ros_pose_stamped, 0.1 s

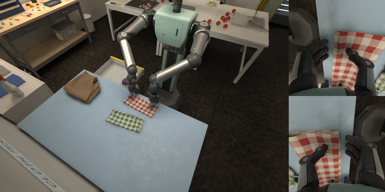R 593 -95 820, -5 -1 -100, -100 -2 5, 46, tips 0 -33 145, 23 30 146, 0 31 147, -23 31 147. L 593 108 821, -5 0 -100, 100 1 -5, 46, tips 0 33 145, 23 -31 146, 0 -30 147, -23 -30 147. Base. Camera 1213 371 1824, -52 -30 -80, -50 87 0
right_pose: {position: {x: 0.5927, y: -0.0953, z: 0.8205}, orientation: {x: 0.713, y: -0.701, z: -0.012, w: 0.020}}
right_gripper: {position: 0.0462}
right_thumb: {thumb_x: 0.0000, thumb_y: -0.0332, thumb_z: 0.1450}
right_index: {index_x: 0.0230, index_y: 0.0304, index_z: 0.1465}
right_middle: {middle_x: 0.0000, middle_y: 0.0306, middle_z: 0.1468}
right_ring: {ring_x: -0.0230, ring_y: 0.0306, ring_z: 0.1465}
left_pose: {position: {x: 0.5930, y: 0.1076, z: 0.8206}, orientation: {x: -0.705, y: -0.709, z: 0.016, w: 0.017}}
left_gripper: {position: 0.0461}
left_thumb: {thumb_x: 0.0000, thumb_y: 0.0334, thumb_z: 0.1455}
left_index: {index_x: 0.0230, index_y: -0.0308, index_z: 0.1463}
left_middle: {middle_x: 0.0000, middle_y: -0.0304, middle_z: 0.1468}
left_ring: {ring_x: -0.0230, ring_y: -0.0303, ring_z: 0.1467}
base: {forward: 0.0000, left: 0.0000, turn_left: 0.000}

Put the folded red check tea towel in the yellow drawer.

right_pose: {position: {x: 0.5786, y: -0.0958, z: 0.8196}, orientation: {x: 0.713, y: -0.700, z: -0.014, w: 0.022}}
right_gripper: {position: 0.0449}
right_thumb: {thumb_x: 0.0000, thumb_y: -0.0312, thumb_z: 0.1450}
right_index: {index_x: 0.0230, index_y: 0.0306, index_z: 0.1464}
right_middle: {middle_x: 0.0000, middle_y: 0.0310, middle_z: 0.1469}
right_ring: {ring_x: -0.0230, ring_y: 0.0308, ring_z: 0.1465}
left_pose: {position: {x: 0.5757, y: 0.1075, z: 0.8197}, orientation: {x: -0.705, y: -0.709, z: 0.019, w: 0.019}}
left_gripper: {position: 0.0441}
left_thumb: {thumb_x: 0.0000, thumb_y: 0.0314, thumb_z: 0.1445}
left_index: {index_x: 0.0230, index_y: -0.0309, index_z: 0.1463}
left_middle: {middle_x: 0.0000, middle_y: -0.0304, middle_z: 0.1469}
left_ring: {ring_x: -0.0230, ring_y: -0.0302, ring_z: 0.1468}
base: {forward: -0.0001, left: -0.0001, turn_left: 0.000}
